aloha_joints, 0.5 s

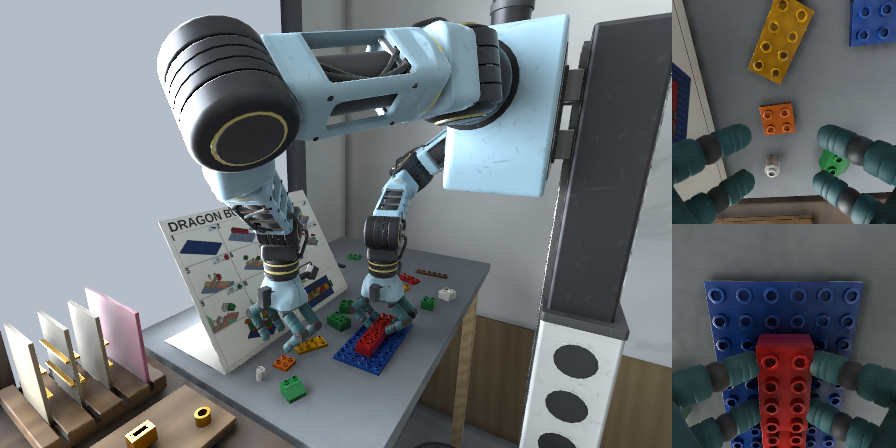R joints 53 -1 -109 93 -128 77 102, 224 84 7, -3 0 -100, -100 -5 3, 25, tips 19 -20 108, 19 21 109, -19 21 109, -19 -21 109. L joints 80 69 -122 121 -119 57 -123, 329 280 51, 1 0 -100, -100 8 0, 40, tips 19 28 113, 19 -28 112, -19 -28 113, -19 28 112. Torso joints 756. Base. Camera -45 688 421, 52 -81 -26, -84 -54 0
[1.392, 1.210, -2.135, 2.114, -2.074, 1.003, -2.149, 0.36, 0.019, 0.028, 0.113, 0.019, -0.028, 0.112, -0.019, -0.028, 0.113, -0.019, 0.028, 0.112, 0.927, -0.016, -1.907, 1.626, -2.227, 1.339, 1.781, 0.22, 0.019, -0.020, 0.108, 0.019, 0.021, 0.109, -0.019, 0.021, 0.109, -0.019, -0.021, 0.109, 0.756, 0.000, 0.000, 0.000]

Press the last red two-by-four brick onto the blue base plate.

[1.392, 1.207, -2.134, 2.106, -2.067, 1.001, -2.156, 0.36, 0.019, 0.028, 0.113, 0.019, -0.029, 0.113, -0.019, -0.029, 0.112, -0.019, 0.029, 0.112, 0.920, -0.025, -1.918, 1.594, -2.226, 1.319, 1.771, 0.09, 0.019, -0.008, 0.100, 0.019, 0.005, 0.099, -0.019, 0.005, 0.099, -0.019, -0.005, 0.099, 0.755, 0.000, 0.000, 0.000]
